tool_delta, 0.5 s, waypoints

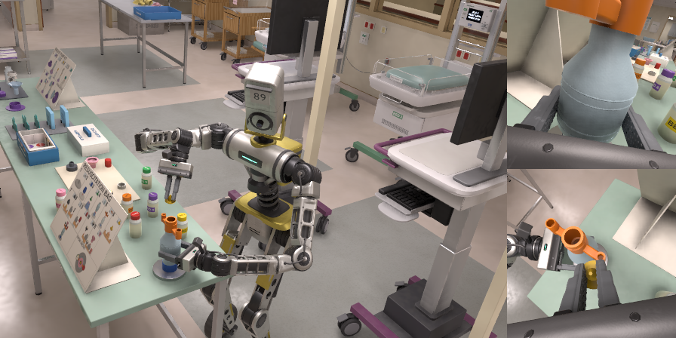R -199 897 1454, -9 81 -57, -99 0 16, 14. L -190 1065 1385, -89 9 45, 45 0 89, 70. Base. Camera 1159, 5 46 88, 100 -10 0

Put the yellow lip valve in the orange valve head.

R519478508504501494486 L500500500500500500490 B500500500
